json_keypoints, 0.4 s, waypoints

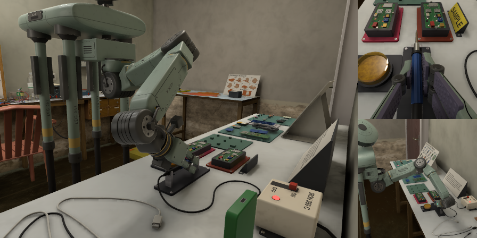R 674 -133 36, 1 82 -57, 100 -2 -1, 14. Base. Camera 999 -647 289, -57 80 -21, 81 58 3
{"arm": {"points": [671.9, -231.1, 104.2, 656.9, -132.3, 35.7, 690.5, -133.0, 35.5]}, "base": [0.0, 0.0, 0.000]}

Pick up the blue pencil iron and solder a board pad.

{"arm": {"points": [670.8, -231.1, 120.0, 662.8, -132.9, 50.6, 682.8, -133.4, 50.6]}, "base": [0.2, 0.0, 0.000]}
